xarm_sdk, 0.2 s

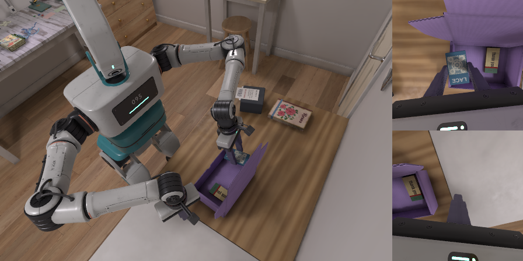R 495 -186 903, 0 0 -100, -35 -94 0, 0. L 512 120 901, 21 4 -98, 19 -98 0, 54. Base. Camera 739 -297 1728, -43 41 -81, 78 62 -10
right.set_servo_cartesian([495.5, -186.2, 903.5, 180.0, 0.2, -20.6])
right.set_gripper_position(0)
left.set_servo_cartesian([512.1, 120.2, 900.9, -179.8, -12.1, 10.8])
left.set_gripper_position(358)
base.move(0.0, 0.0, 0.0)

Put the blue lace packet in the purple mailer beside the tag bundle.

right.set_servo_cartesian([495.6, -186.3, 903.4, 180.0, 0.2, -20.6])
left.set_servo_cartesian([510.3, 88.8, 895.3, -180.1, -12.2, 2.7])
left.set_gripper_position(343)
base.move(-0.1, 0.0, 0.0)
